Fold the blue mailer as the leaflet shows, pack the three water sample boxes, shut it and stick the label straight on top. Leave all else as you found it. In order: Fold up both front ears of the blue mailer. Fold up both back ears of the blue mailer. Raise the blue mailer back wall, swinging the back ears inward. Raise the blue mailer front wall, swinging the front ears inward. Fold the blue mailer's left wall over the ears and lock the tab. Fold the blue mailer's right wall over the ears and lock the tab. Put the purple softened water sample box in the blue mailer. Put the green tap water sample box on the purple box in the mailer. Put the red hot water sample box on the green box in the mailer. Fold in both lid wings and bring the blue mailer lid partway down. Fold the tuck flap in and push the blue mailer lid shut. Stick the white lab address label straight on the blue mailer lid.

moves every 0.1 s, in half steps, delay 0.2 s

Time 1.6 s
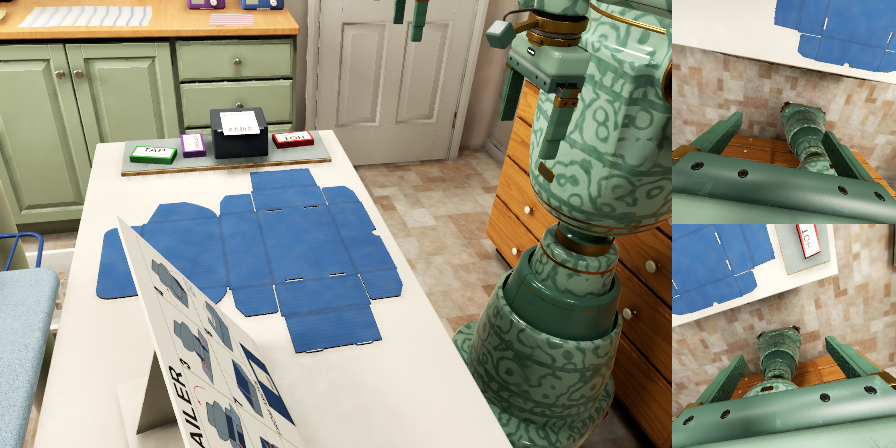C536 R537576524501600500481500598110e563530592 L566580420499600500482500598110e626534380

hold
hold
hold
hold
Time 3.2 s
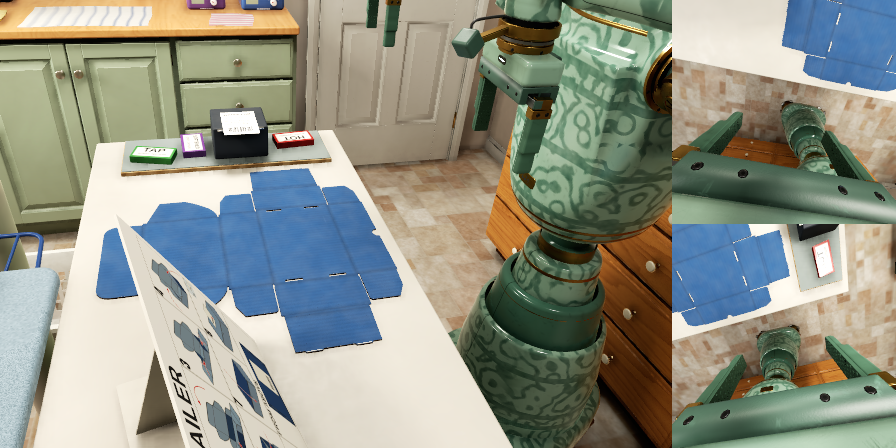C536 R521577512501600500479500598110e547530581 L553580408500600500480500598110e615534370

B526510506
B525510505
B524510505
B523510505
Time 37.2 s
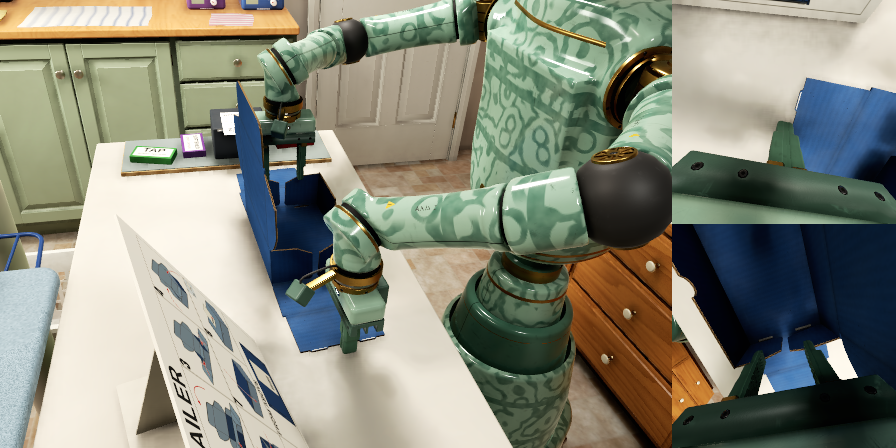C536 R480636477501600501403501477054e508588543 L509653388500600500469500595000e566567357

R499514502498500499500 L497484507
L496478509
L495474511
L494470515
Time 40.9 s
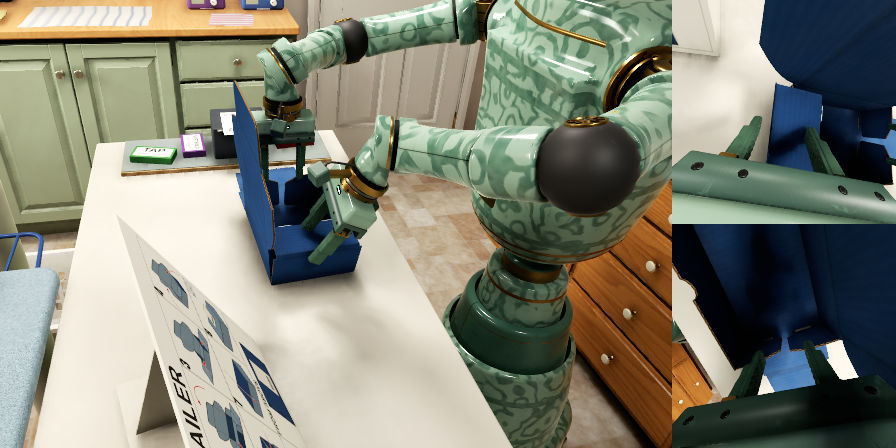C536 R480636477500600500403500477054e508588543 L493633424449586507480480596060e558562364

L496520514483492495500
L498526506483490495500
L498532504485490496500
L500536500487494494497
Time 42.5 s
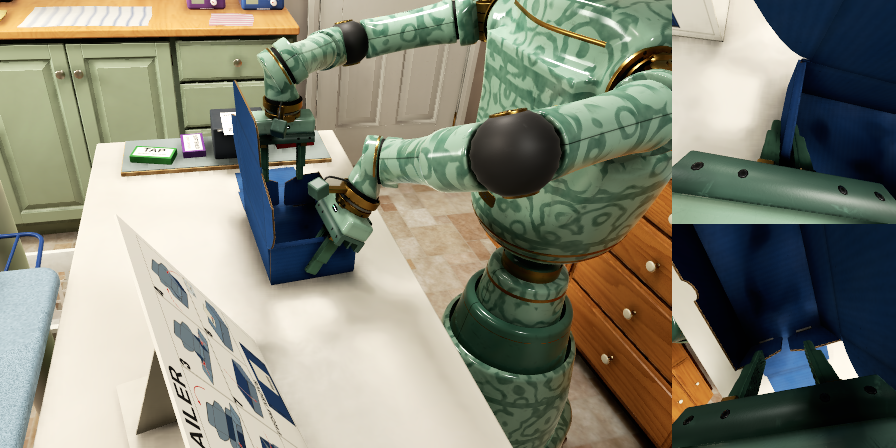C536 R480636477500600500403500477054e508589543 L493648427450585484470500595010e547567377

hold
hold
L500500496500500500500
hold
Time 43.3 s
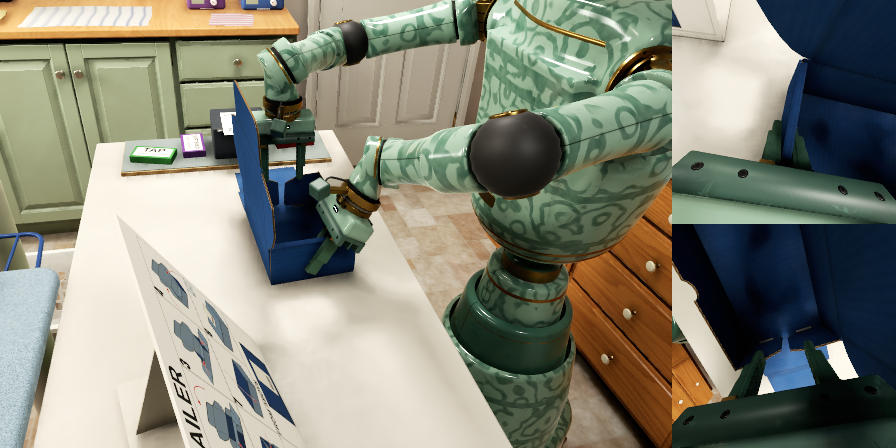C536 R480636477500600500403500477054e508589543 L493648427450585484469500595009e547567377

L501516494
L501520494
L501524494
L501526494
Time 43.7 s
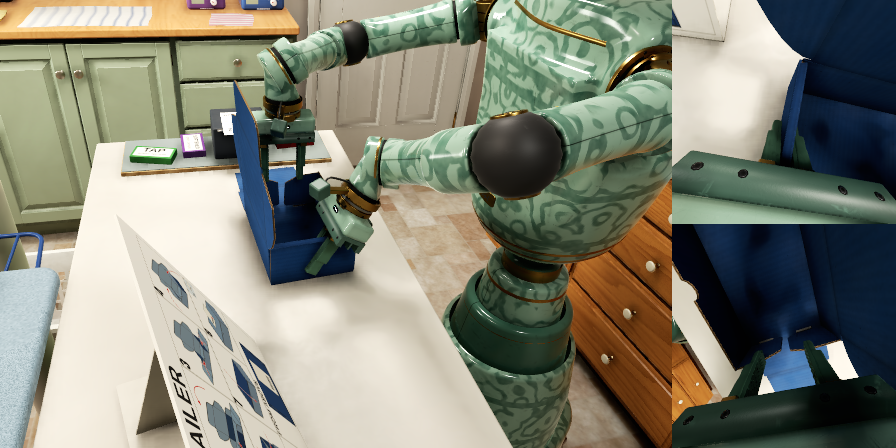C536 R480636477500600500403500477054e508589543 L493648427449585484469500595009e547567377

L501528494
hold
L501526494497500501533
L500522489493496501500
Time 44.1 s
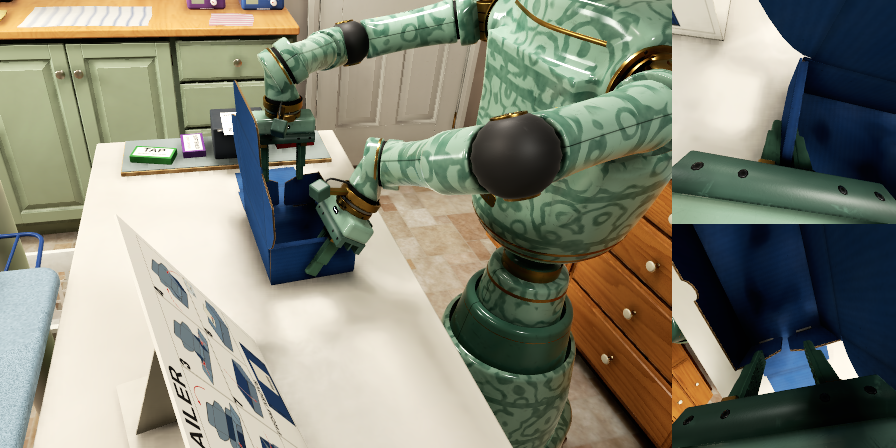C536 R480636477500600500403500477054e508589543 L493649427450585484469500595009e547568377

L502518486486492503517
L502516479477486503500
L504516480473484502500
L502518486481490503500
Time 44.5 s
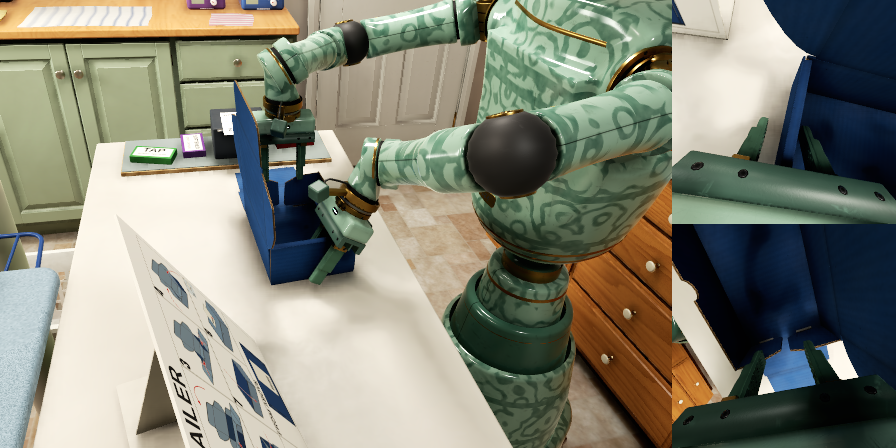C536 R480636477500600500403500477054e508589543 L494649426452585479467504594044e546567379

hold
L498520495493496506500
hold
hold
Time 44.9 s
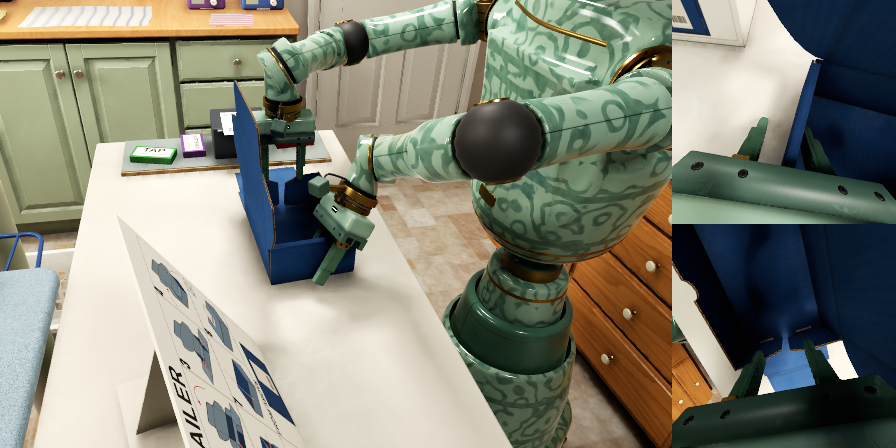C536 R480636477500600500403500477054e508589543 L494649423455583468461514591044e544566383

R503498503501502498500 L496516505504504506486
R504480511501510498480 L492510514514510508472
R508464532500532500500 L489506515518512510500e516508474
R513460551499552502473 L492506509514510508484
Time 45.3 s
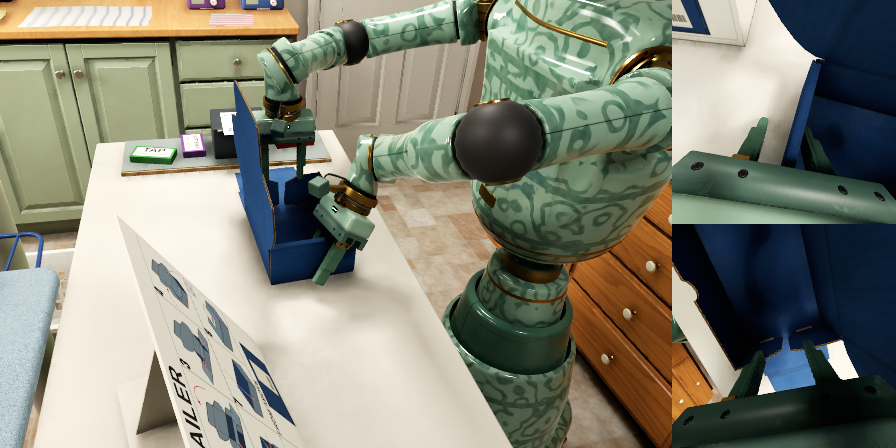C536 R480636477501600501403501477055e508588543 L494649424455584470462512592039e544567383

R511476555499564502500 L494504504506508507500
R506496546500568500492
R500512535501570498500 L502506486498500504500
R497520527500570500495 L508506471498500504500
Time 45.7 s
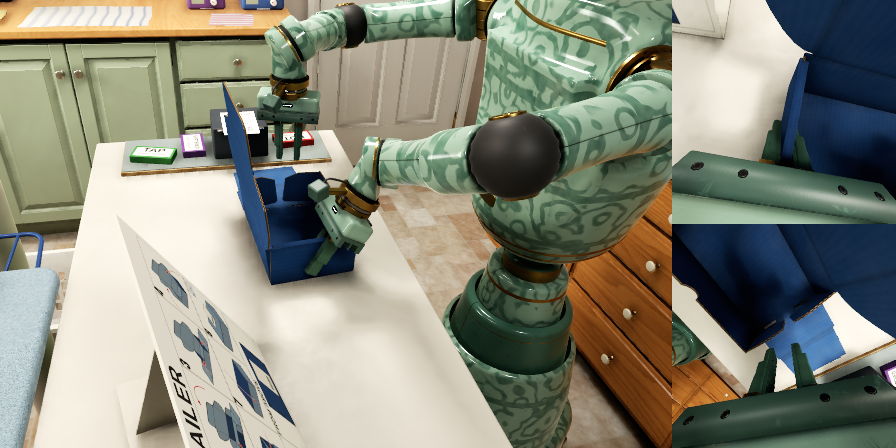C536 R482629486500600500401500511022e508582553 L493649427450585484469500595009e547567378

R496526520500570500500 L517506451498502504500
R493530517500568500500e505512513 L523504436498504504500
R490538513500568500500 L526504429498504504500
R490546513500568500492 L526504430e549496447
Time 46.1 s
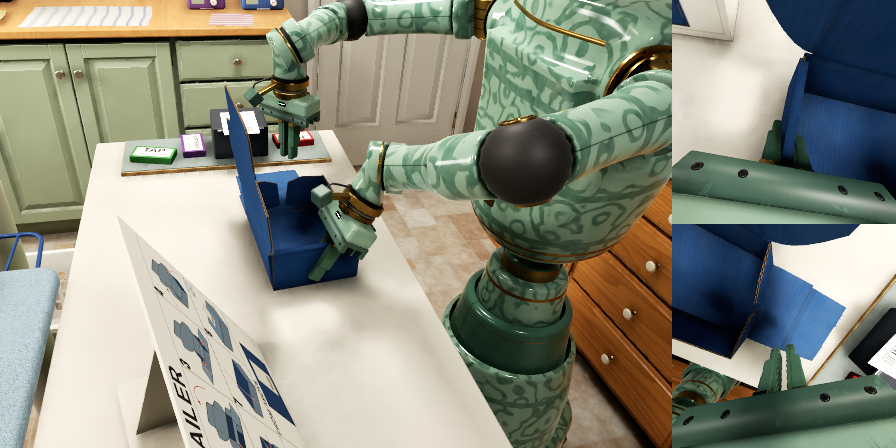C536 R481633493500600500424500565008e510581560 L496649420450585485469499595009e553567370

R490558513500562500500 L522504438498504504500
R493570510499552502500 L520504448
R498560506499530502500 L514504462
R499542502500512500500 L507504475
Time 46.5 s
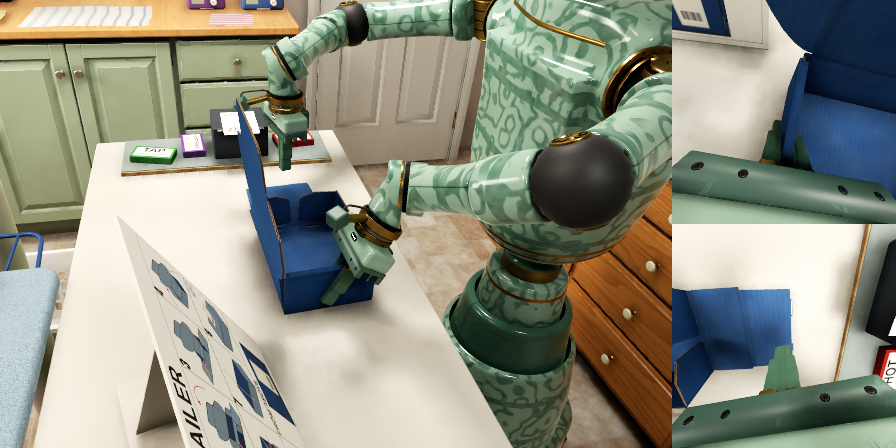C536 R479643496501600501459500591000e511584561 L500649408450585485471500596009e561566362

R500524500 L503506488
R500516500 L501506494
R501510498
R501508498
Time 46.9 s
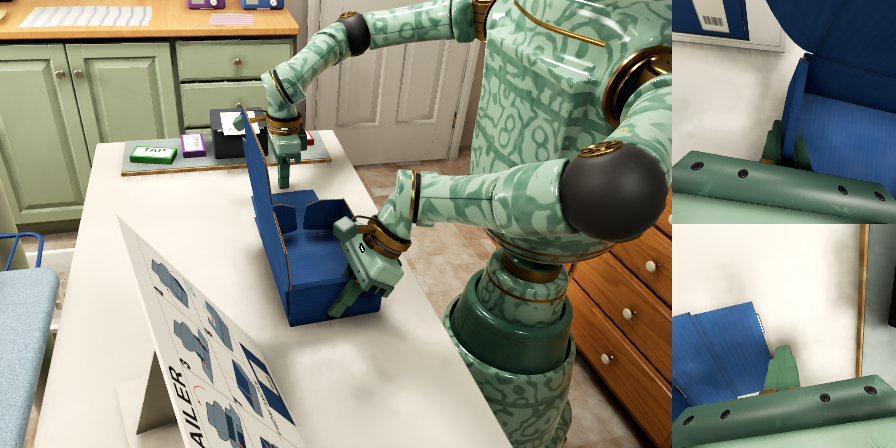C536 R479653497501600500473500596000e512589560 L502649403450585486472500596009e565566358

hold
hold
L499510497497500501517
L497512497495498502534
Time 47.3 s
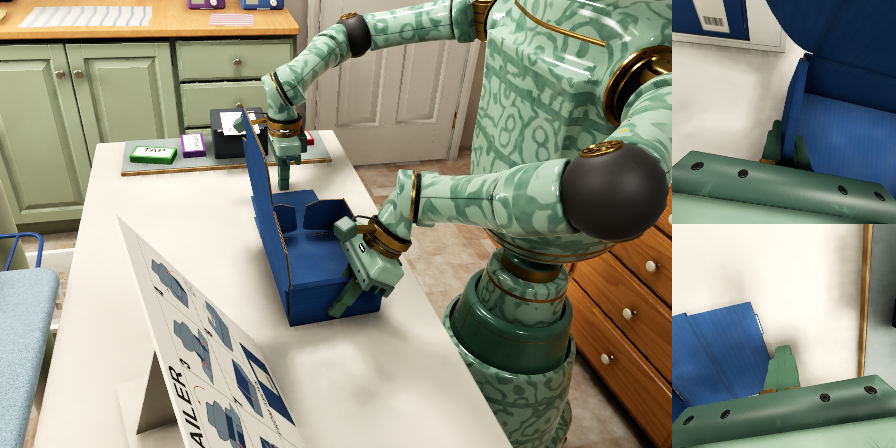C536 R479654497500600500473500596000e512589560 L502649403450585485471500596009e565566358

L499514493489494504500
L500518489484490502500
L502520486478486501500
L502520486477486503500
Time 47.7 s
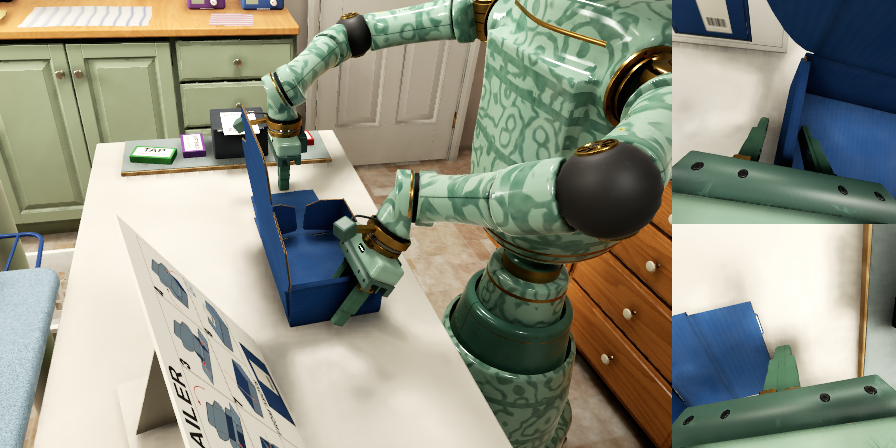C536 R479654497500600500473500596000e512589560 L502649402451585480469504595043e563566360

L500522489483490504500e481530518
L499526491488492503500e490536509
hold
hold
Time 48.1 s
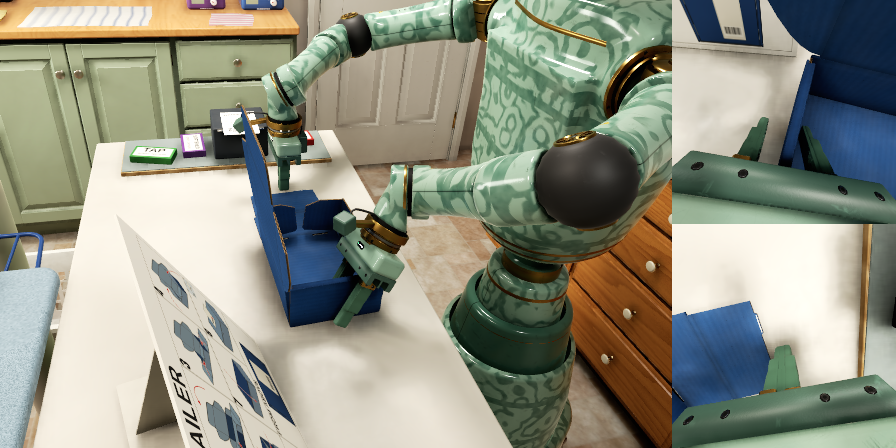C536 R479654497500600500473500596000e512590560 L503649400454583470464513592043e560568362

hold
L499516493496496505500
L498506495499500502489
L497500497503502503500
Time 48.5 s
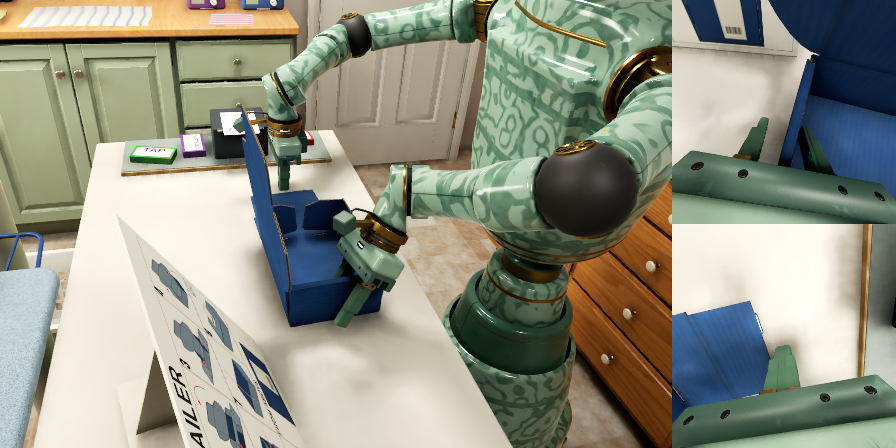C536 R479654497500600500473500596000e512590560 L503649401454584471464513592043e561568362

L496496500507504505484
L494496504508506506500
L493496506510508507492
L497498507511508505492
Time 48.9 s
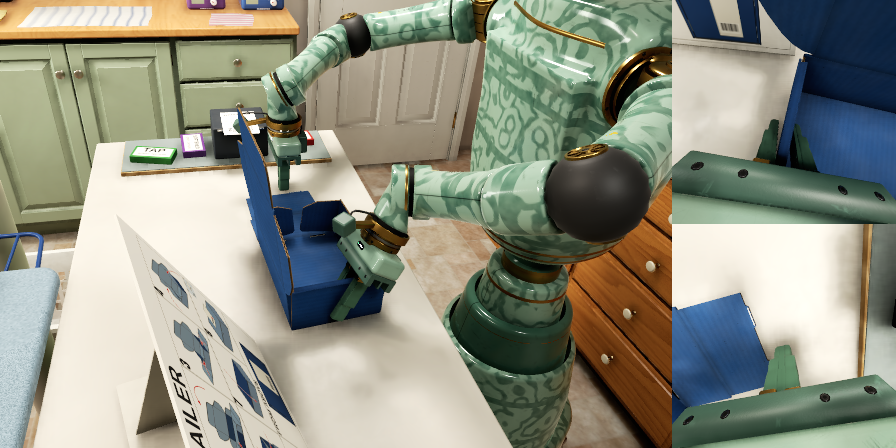C536 R479654497500600500473500596000e512590560 L503648401452585477467507594017e563568359

L498500506507506503495
L497502503503504503495
hold
hold
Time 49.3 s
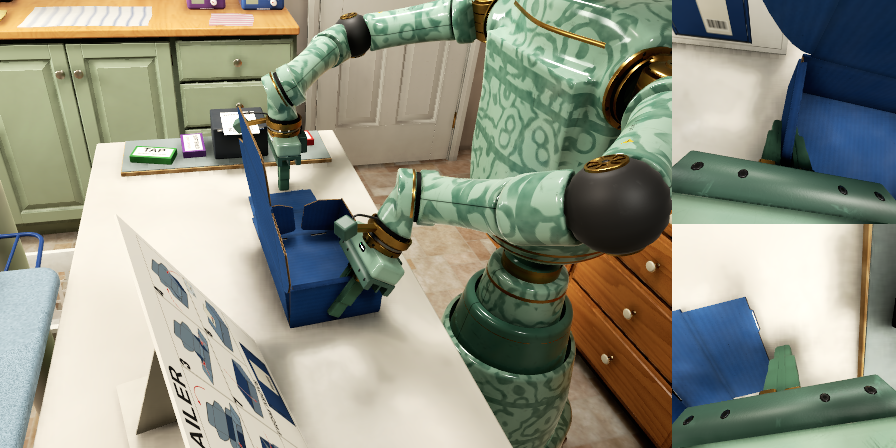C536 R479654497500600500473500596000e512590560 L502648402449585485471500596009e566569357

L500506500500498500508
L500510500
L500514500
L500518500
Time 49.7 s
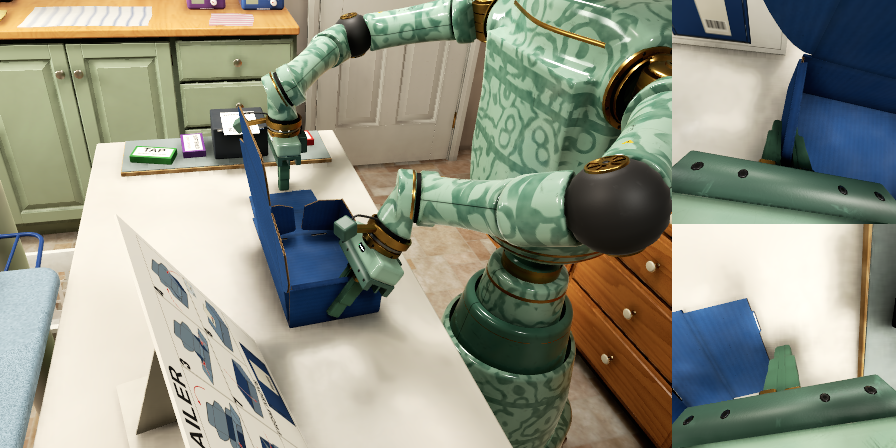C536 R479654497500600500473500596000e512590560 L502648402449585485471500596009e567569357

L500524500
L500528500
L500530500
L500530500500500500500
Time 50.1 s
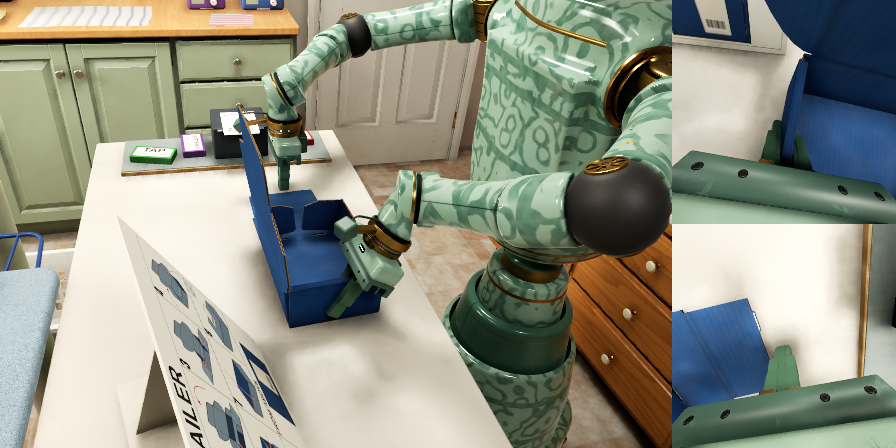C536 R479654497500600500473500596000e512590560 L502649402449585484471500596009e566570357

L500530500
L500530500
hold
hold
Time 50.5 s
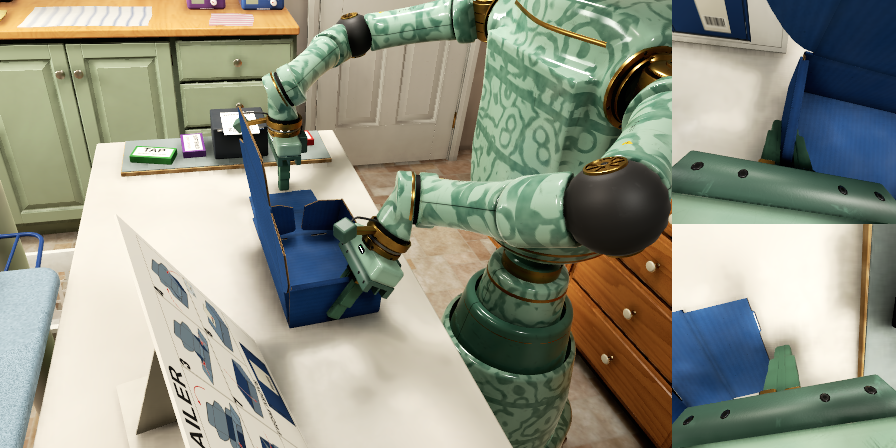C536 R479654497500600500473500596000e512590560 L502649402450585485471500596009e566570357

hold
hold
hold
hold
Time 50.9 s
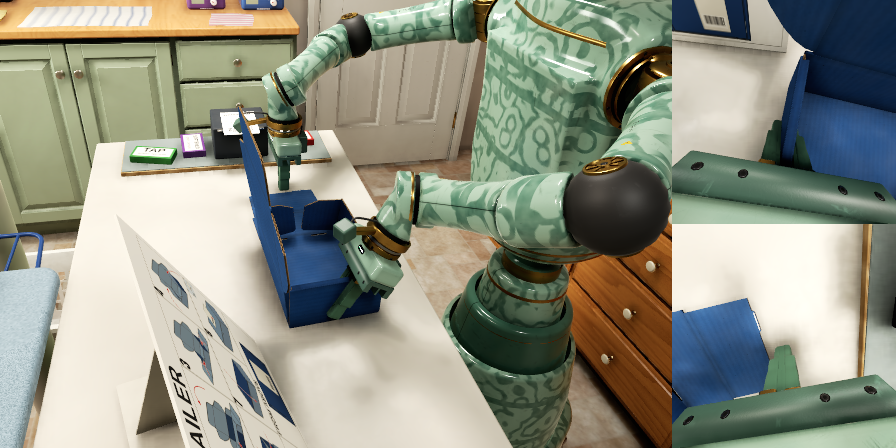C536 R479654497500600500473500596000e512590560 L502649402450585485471500596009e566570357

R501492498 L496522498499500502490
R502472494500496500511 L495514496
R505446483500480500500 L495506496
R512432468501462498516 L495498496498500504510
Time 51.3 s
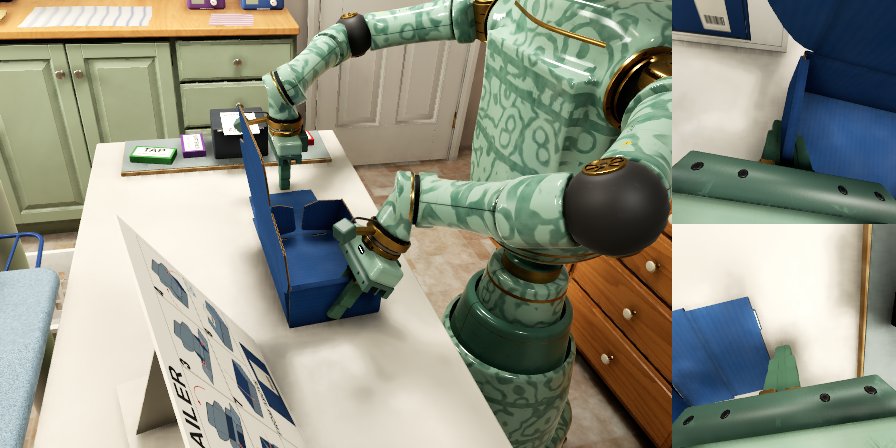C536 R479651496500600500472500596011e512588561 L502649402450585485471500596009e566570357

R517438455501450498500 L494494498498500504505
R522454449500442500515 L498494499499500502500
R525462448500438500500
R525464448500438500516 L501498498
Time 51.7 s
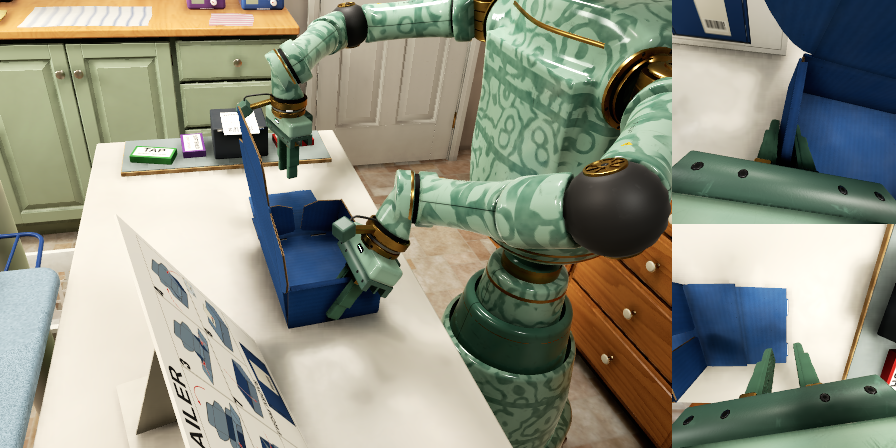C536 R482639489500600500445500584040e509583557 L502648402449585485471500596014e567569357

R525466448501440498500
R523466447501438498514
R518472447500438500500
R513480445500438500512
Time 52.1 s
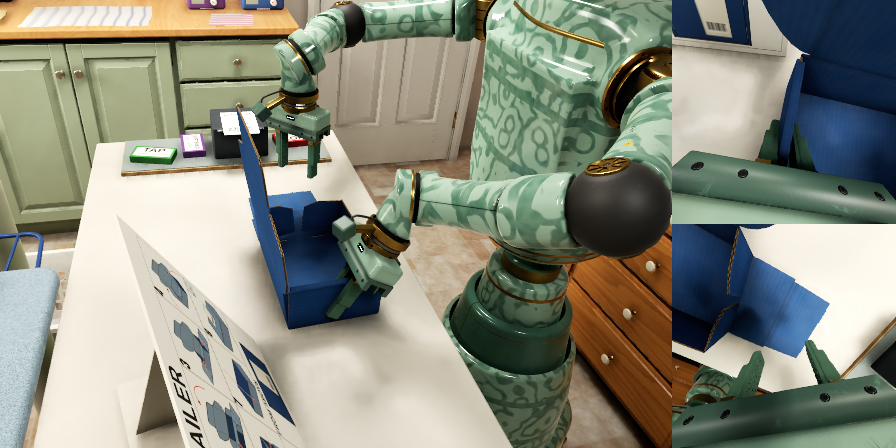C536 R488630476501600501410500544072e506580546 L502648402449585485471500596014e567569357

R506490440500438500500e503516438
R502502435500440500511
R499516436500442500500
R497526442500448500500
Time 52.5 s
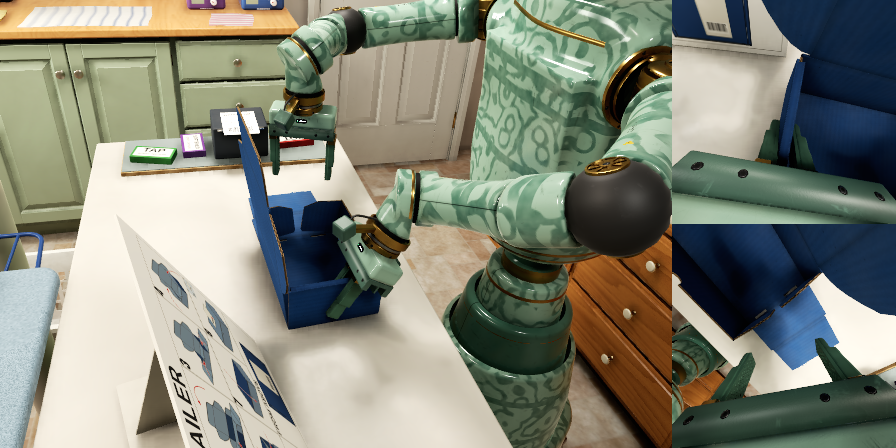C536 R489628465501600501400501504095e506581536 L502648402449585485471500596014e567569357

R497532462500464500500
R499530482499482502500
R500518496
hold
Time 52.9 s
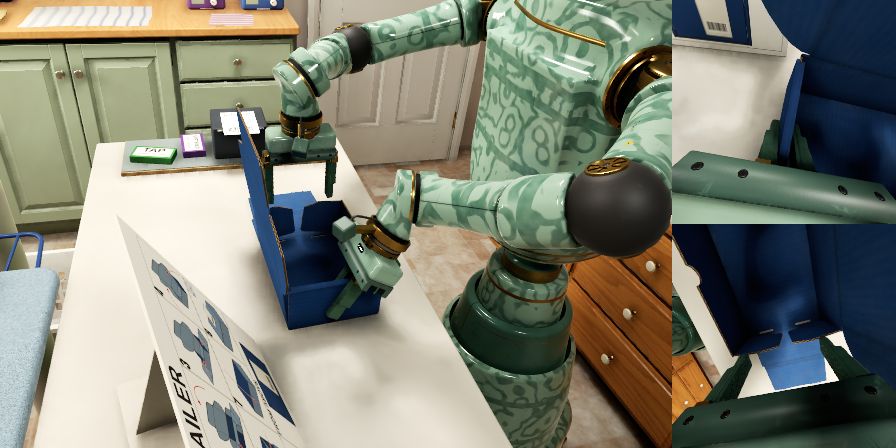C536 R489634454501600501405501470095e509587523 L502648402449585485471500596014e567569357

hold
hold
R503502499
R503506497499502497497
R501506498
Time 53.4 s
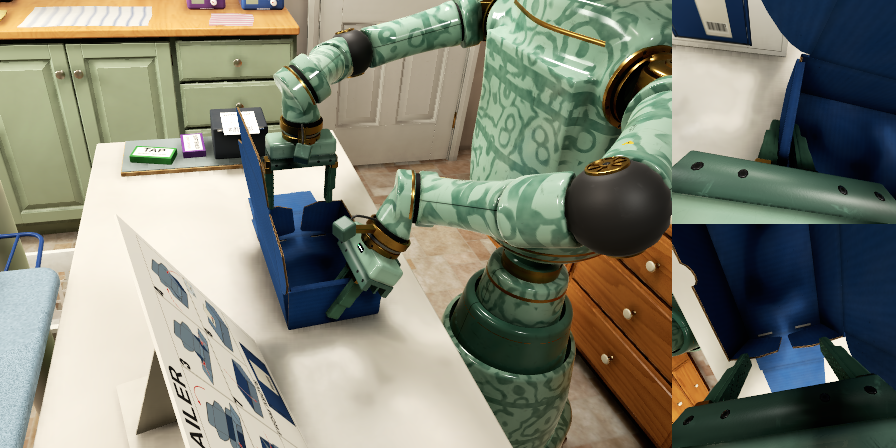C536 R489635454500600501405500470095e509588523 L502648402449585485471500596014e567569357

R500506500500500500492
R502508501
R502508501500500500489
R502510501
